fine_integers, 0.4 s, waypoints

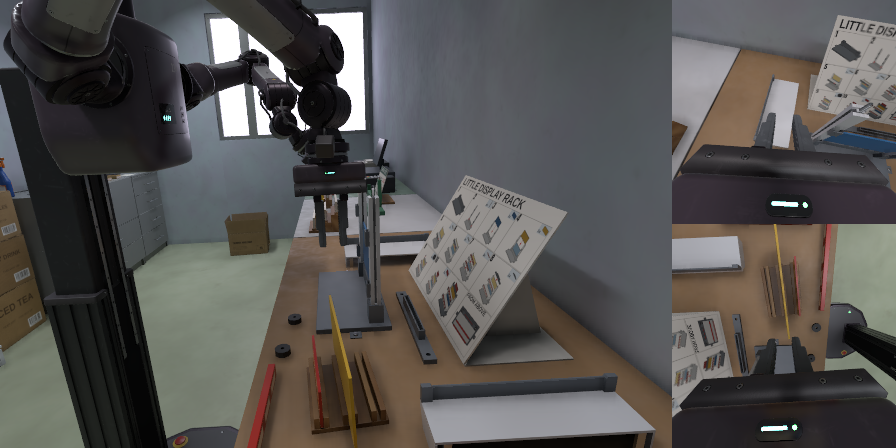R 457 -244 233, 1 -11 -99, -100 -5 0, 22. L 496 228 275, 74 10 -67, 12 -99 -1, 24. Base. Camera 453 -821 416, 2 96 -26, 100 -3 -5
45670,-24360,23289,22250,-21131,1214,2197,49596,22779,27469,-28128,-1710,-12560,2356,0,0,0

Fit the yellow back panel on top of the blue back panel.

46264,-32178,17750,22743,-20639,1183,2197,49621,22710,27479,-28116,-1710,-12569,2356,-10,-9,-6
